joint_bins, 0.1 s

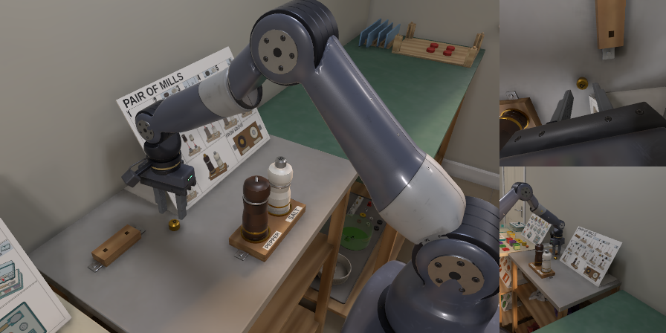R joints -2 54 68 0 59 82, 606 23 52, -1 0 -100, 98 17 -1, 40. Torso joints 532. Base. Camera 95 489 648, 45 -68 -58, -83 -55 1

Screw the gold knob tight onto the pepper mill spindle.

128 128 129 128 127 128 93 128 128 128 128
